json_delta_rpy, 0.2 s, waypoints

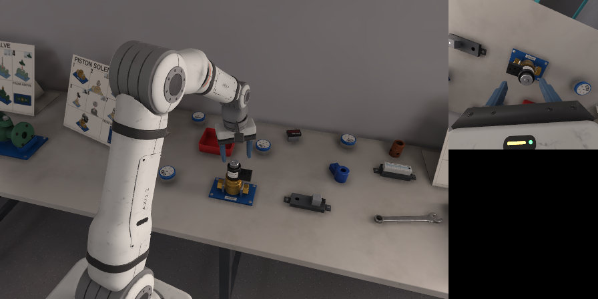R 568 -37 172, 4 -5 -100, -57 82 -6, 68. Base. Camera -113 -298 849, 68 30 -67, 41 -91 1

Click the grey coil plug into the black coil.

{"arm": {"position": {"x": 3.9, "y": -15.3, "z": 18.6}, "rotation": {"roll": -4.8, "pitch": -1.8, "yaw": 6.0}, "grip": 0.65}, "base": {"forward": 0.2, "left": 0.0, "turn_left": 0.0}}
